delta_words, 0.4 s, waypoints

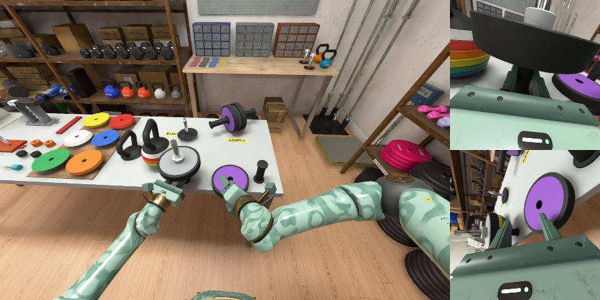R 15 462 301, -32 44 84, 66 74 -14, 58. L -164 495 372, 40 -1 92, 92 1 -39, 29. Base. Head 4 45. Camera 546, 0 71 71, 100 0 0

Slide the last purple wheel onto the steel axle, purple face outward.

R right 15 down 1 near 34 tipaway 6 cw 8 tipleft 15 open 1 L down 3 tipaway 0 close 28 B500499500
